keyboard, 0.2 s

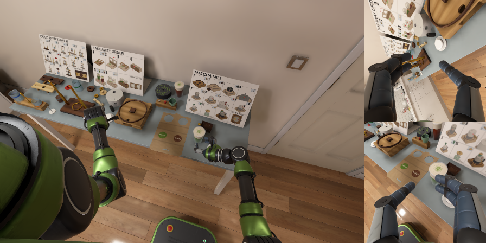R 103 837 430, -35 57 74, 90 0 43, 40, tips 0 -29 146, 12 28 146, -12 28 146. L -449 825 591, -33 58 75, 14 81 -56, 56, tips 0 37 145, 12 -36 147, -12 -36 147. Base. Camera 1036, 0 83 56, 100 0 0

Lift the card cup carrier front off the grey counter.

L> d42 f33 s11 k2 e7
